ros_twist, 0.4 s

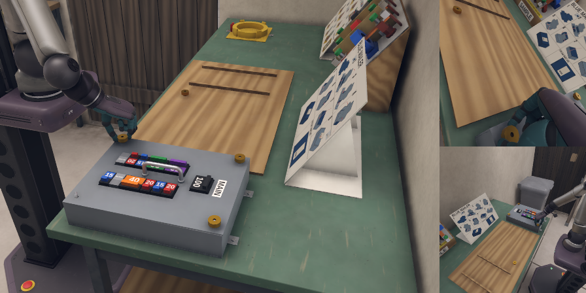R 365 -116 88, 0 0 -100, 77 64 0, 9, tips 19 29 124, 15 62 125, 7 45 70, -10 42 62, -21 41 56. Base. Camera 844 -919 672, -21 80 -56, 96 26 1

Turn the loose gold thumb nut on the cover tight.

twist: {linear: {x: 0.000, y: 0.000, z: 0.000}, angular: {x: 0.00, y: 0.00, z: 0.00}}
gripper: {position: 0.018}
thumb: {thumb_x: -0.022, thumb_y: -0.034, thumb_z: 0.008}
index: {index_x: 0.011, index_y: 0.034, index_z: 0.008}
middle: {middle_x: 0.000, middle_y: 0.000, middle_z: 0.000}
ring: {ring_x: 0.000, ring_y: 0.000, ring_z: 0.000}
little: {little_x: 0.000, little_y: 0.000, little_z: 0.000}
cmd_vel: {linear: {x: 0.000, y: 0.000}, angular: {z: 0.000}}
